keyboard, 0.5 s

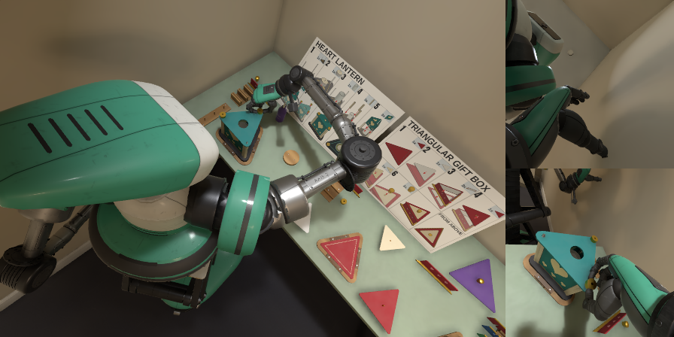R 109 814 571, -1 100 1, -100 -1 7, 6, tips 15 32 108, 21 63 109, 7 44 71, -10 40 65, -21 40 58. L -416 705 424, -52 -54 66, -60 78 17, 96, tips 15 12 123, 21 -106 124, 4 -106 125, -13 -107 122, -28 -104 102. Base. Camera 945, 9 92 39, 99 -10 0

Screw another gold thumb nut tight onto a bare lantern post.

R> z6 thumb 2 -8 1 index -2 10 1
